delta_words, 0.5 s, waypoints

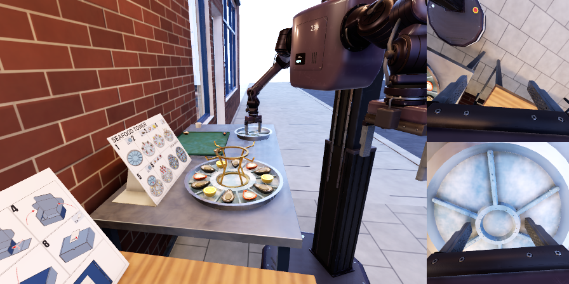R 260 455 1495, 0 100 0, 91 0 41, 97. L 359 204 417, 0 100 0, 25 0 -97, 110. Base. Camera 482, -2 33 95, 100 5 0

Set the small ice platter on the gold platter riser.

R up 1 tipaway 0 close 27 L right 0
